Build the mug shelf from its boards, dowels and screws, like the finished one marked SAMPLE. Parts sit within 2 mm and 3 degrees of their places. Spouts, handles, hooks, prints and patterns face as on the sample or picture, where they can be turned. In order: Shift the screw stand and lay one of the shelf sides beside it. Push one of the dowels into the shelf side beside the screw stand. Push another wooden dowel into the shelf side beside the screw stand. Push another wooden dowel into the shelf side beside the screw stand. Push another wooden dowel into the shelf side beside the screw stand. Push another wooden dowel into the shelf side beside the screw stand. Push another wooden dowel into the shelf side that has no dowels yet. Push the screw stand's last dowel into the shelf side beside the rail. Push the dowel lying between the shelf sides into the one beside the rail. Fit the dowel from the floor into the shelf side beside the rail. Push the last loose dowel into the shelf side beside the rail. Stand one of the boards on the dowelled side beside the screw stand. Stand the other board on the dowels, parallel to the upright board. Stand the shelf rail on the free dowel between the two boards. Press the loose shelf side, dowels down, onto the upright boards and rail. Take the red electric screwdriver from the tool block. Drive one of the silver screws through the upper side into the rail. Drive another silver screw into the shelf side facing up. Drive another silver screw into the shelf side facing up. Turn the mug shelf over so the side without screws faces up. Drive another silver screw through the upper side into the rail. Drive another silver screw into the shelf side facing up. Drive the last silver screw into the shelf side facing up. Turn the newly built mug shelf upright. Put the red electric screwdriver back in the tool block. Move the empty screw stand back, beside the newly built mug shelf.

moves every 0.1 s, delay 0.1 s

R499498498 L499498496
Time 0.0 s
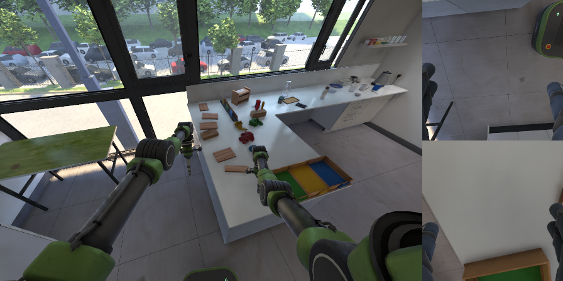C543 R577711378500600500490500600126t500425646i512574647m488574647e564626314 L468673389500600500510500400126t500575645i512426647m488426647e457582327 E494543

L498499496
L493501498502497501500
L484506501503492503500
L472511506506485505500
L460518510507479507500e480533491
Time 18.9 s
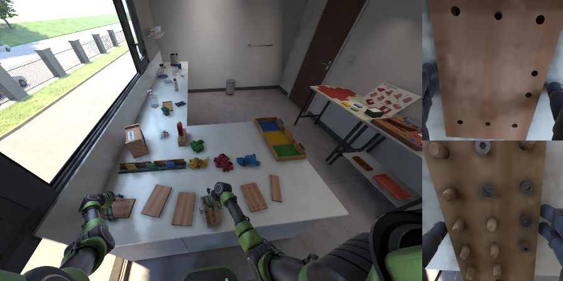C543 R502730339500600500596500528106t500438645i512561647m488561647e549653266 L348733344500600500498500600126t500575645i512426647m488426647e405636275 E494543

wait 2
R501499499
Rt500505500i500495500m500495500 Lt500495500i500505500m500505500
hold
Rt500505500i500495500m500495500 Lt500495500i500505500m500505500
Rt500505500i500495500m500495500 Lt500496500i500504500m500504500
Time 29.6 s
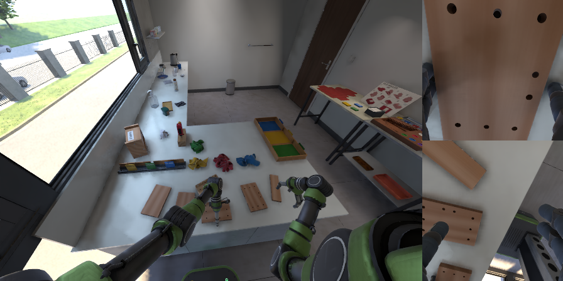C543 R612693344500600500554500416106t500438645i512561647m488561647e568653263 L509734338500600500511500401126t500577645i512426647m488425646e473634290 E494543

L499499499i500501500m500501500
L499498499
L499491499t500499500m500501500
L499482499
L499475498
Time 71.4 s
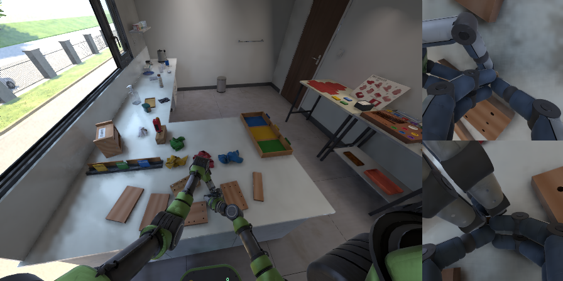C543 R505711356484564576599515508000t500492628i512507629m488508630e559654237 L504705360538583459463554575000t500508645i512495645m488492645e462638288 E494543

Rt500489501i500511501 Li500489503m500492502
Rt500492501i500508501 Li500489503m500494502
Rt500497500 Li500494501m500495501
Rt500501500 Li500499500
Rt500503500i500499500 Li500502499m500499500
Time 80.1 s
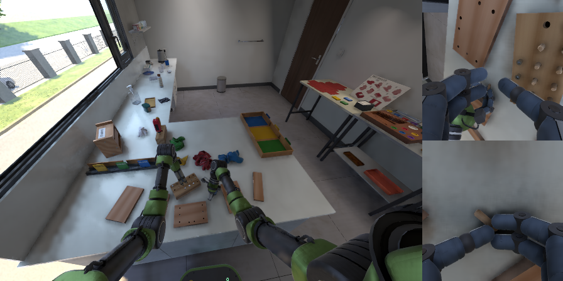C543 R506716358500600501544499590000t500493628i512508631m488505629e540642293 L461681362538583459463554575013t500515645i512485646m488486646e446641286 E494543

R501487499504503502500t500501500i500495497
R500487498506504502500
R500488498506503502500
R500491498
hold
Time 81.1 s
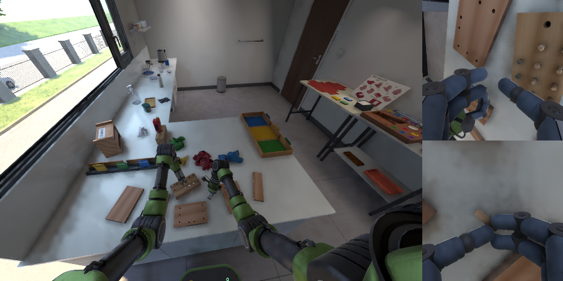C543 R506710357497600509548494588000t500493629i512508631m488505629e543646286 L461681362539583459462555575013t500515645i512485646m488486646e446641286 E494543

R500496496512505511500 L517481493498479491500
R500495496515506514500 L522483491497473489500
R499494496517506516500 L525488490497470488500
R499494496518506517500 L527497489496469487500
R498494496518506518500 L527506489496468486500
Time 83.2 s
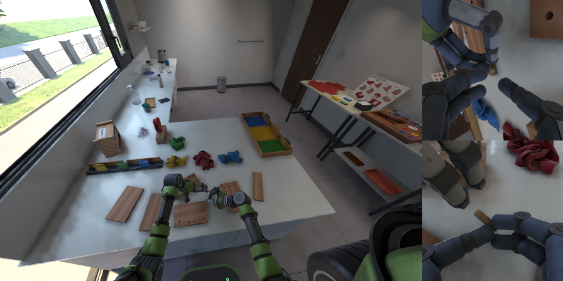C543 R503705356455556570576482563000t500493629i512508631m488505629e556655245 L492697356583554516444582515013t500515645i512485646m488486646e448653258 E494543

L510505499
L508504500
L507504500
L506504501
L506503501
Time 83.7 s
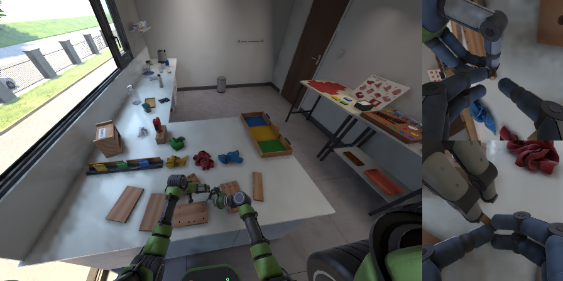C543 R503705356455556570576482563000t500493629i512507631m488505629e556655245 L496699356582554517444582511013t500515645i512485646m488486646e448653259 E494543

L504502500
hold
L501500499
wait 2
Lt500495500i500505500m500505500
hold
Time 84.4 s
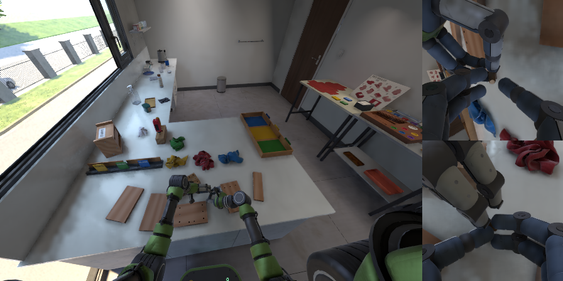C543 R503705356455556570576482563000t500493629i512507631m488505629e556655245 L497700357582554517444582511013t500515645i512485646m488486646e449652259 E494543

hold
Lt500495500i500505500m500505500
Lt500495500i500505500m500505500
Lt500499500i500501500m500505500
Lt500498499i500502499m500501499
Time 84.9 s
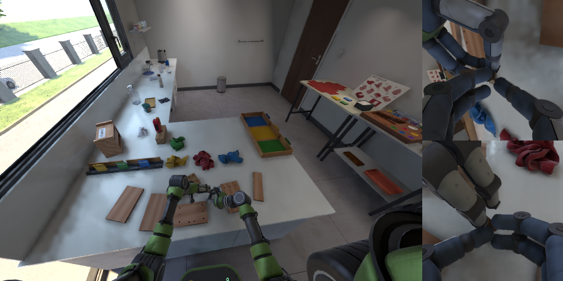C543 R503705356455556570576482563000t500493629i512507631m488505629e556655245 L497700357582554517444582511001t500509646i512490647m488492647e449652259 E494543

Lt500495497i500505497m500502498
Lt500493497i500506497m500502498
hold
Li500507498
hold
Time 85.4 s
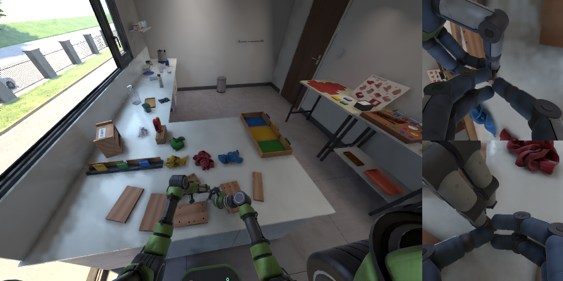C543 R503705356455556570576482563000t500492629i512507631m488505629e556655245 L497700357582554517444582511000t500507645i512490647m488496645e449652259 E494543

Lm500501500
Lt500496498
hold
hold
Rt500501500i500497498
Rt500501500i500499500
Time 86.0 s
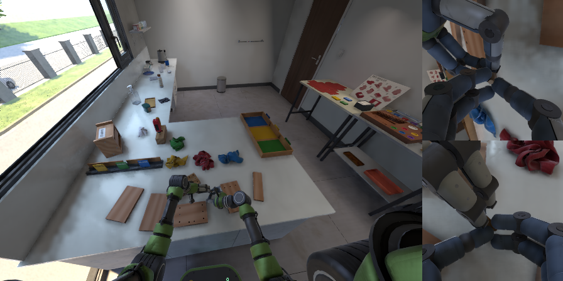C543 R503705356455556570576482563000t500492629i512507631m488505629e556655245 L497700357582554517444582511000t500507645i512490647m488496645e449652259 E494543

Rt500498500i500502500m500502500
Rt500497500i500503500m500503500
Rt500495499i500504499m500505500
Rt500493500i500507500m500508501
Ri500505499m500507501
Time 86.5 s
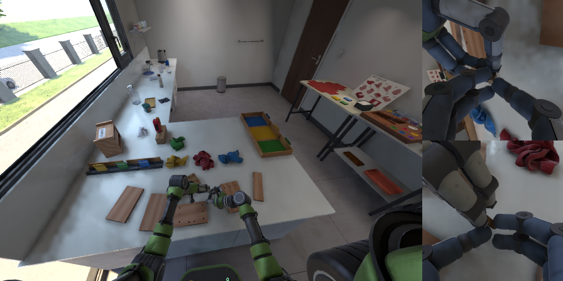C543 R503705356455556570576482563001t500490629i512510631m488507629e556655245 L497700357582554517444582511000t500507645i512490647m488496645e449652259 E494543

hold
Rm500503501
Lt500497499i500508497
hold
hold
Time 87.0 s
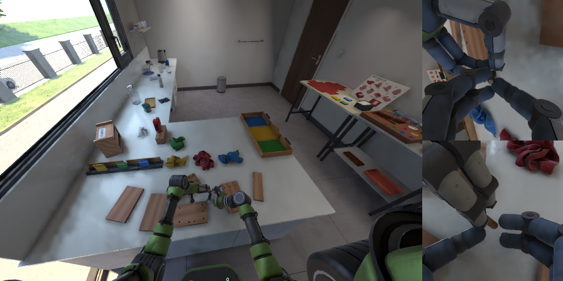C543 R503705356455556570576482563013t500484630i512515630m488514630e556655245 L497700357582554517444582511000t500507645i512491647m488496645e449652259 E494543

L495496498
L489492497
L483488496
R501499498499501500500 L481487494
R505496498498503501500 L485489489501504506500
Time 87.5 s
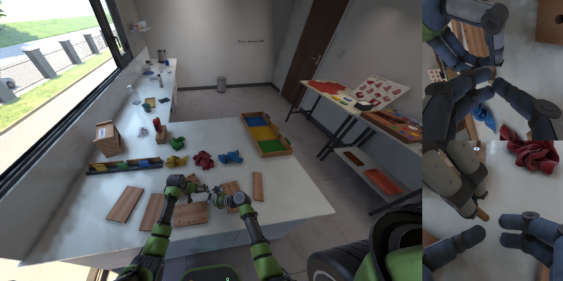C543 R503705356455556570576482563013t500484630i512515630m488514630e556655245 L493697356582554517444582511000t500508645i512491647m488496645e448653258 E494543

R512492497496506501500 L491492483503509512500
R524485495493511502500 L497495477505515520500
R535480494489515502500 L501497472506518524500
R546475492485520503500 L504498469507520527500
R553473491483524504500 L505499468507521527500
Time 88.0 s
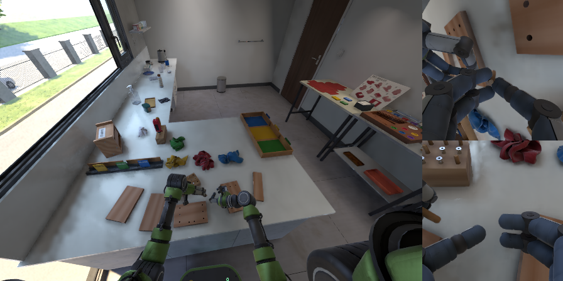C543 R512700355463562569584490554013t500484630i512515630m488514630e556655241 L490695348570570508430567526000t500508645i512491647m488496645e448653255 E494543

R559473490481527504500 L505499469506521528500
R562475490481529504500 L504499469506521528500
R563479491480530504500 L504499469506520528500
R564482491479530504500 L504499469507521528500
R565486491479530504500 L505500468507521527500
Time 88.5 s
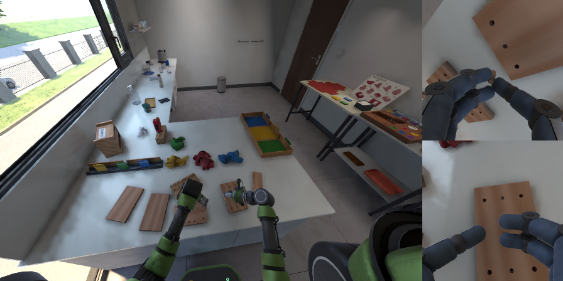C543 R537690351484578560598506518013t500484630i512515630m488514630e554654235 L491696335538593500422532553000t500508645i512491647m488496645e450654249 E494543

R566489491479530504500 L505501468507521527500
R566493491479530504500 L505504471506518524500
R566496491479530504500 L504508475505515521500i500508496
R567501491479530504500 L502514484503510514500
R567505491479530504500 L501517491
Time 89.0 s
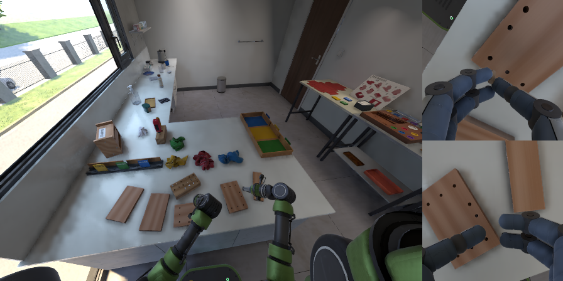C543 R564687347499593537596511473013t500484630i512515630m488514630e553655241 L492697324503600503433500574000t500508645i512491647m488496645e449655242 E494543

R566509492479530504500 L500513497
R565512492479529503500
R559514492481527503500 L499502499
R552514493483523502500
R539512494487518502500
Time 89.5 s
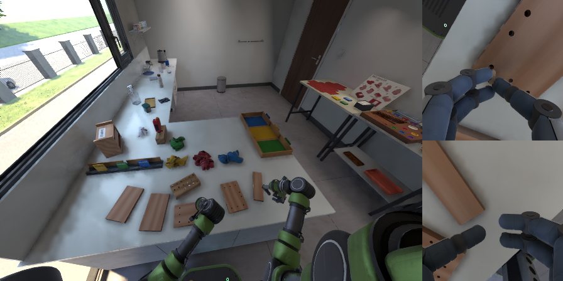C543 R591692343502600508576503435013t500484630i512515630m488514630e559655253 L492702322499600503435497576000t500508645i512491647m488496645e449655241 E494543

R528508495491513501500
R515504497
hold
R501500499
hold
